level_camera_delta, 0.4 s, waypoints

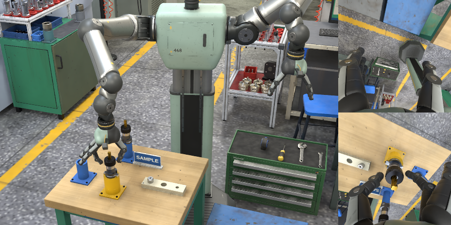R -234 933 1312, -1 100 1, -99 -1 -11, 50, tips 0 -35 145, 23 102 129, 0 32 147, -23 103 129. L 451 753 1481, 0 100 0, -100 0 9, 126, tips 0 76 145, 23 -74 147, 0 -74 147, -23 -74 147. Base. Camera 1087, -1 49 87, 100 2 0

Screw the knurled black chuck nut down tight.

R500500500500466499500t500500500i500500500m500500500r500500500 L500500500 B500500500
